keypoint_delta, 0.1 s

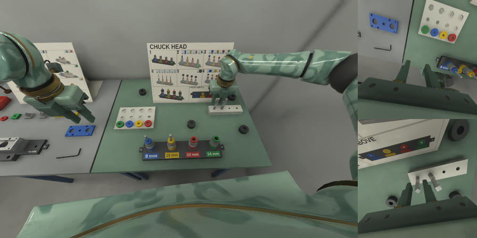R 193 461 405, 0 100 0, 100 0 2, 28. L -312 327 214, 0 100 0, 100 0 6, 37. Base. Camera 544, 0 84 55, 100 0 0

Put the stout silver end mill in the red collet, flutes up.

R500499499521501501479501500 B500500500
